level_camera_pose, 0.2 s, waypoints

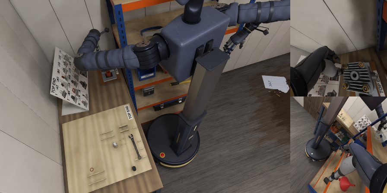R 576 893 955, 0 100 0, -88 0 -47, 96, tips 15 -12 123, 21 106 124, 4 106 125, -13 107 122, -28 104 102. L -398 921 1039, 0 100 1, 66 1 -75, 16, tips 15 -25 125, 15 -68 126, 6 -44 75, -10 -40 67, -22 -39 59. Base. Camera 1135, -3 83 55, 100 4 0
R644723489500600500412500453096t500500500i500500500m500500500r500500500l500500500 L400730510500600501566501425016t500500500i500500500m500500500r500500500l500500500 B500500500

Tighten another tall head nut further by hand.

L400730510503599510572505431017m500500499l501500499
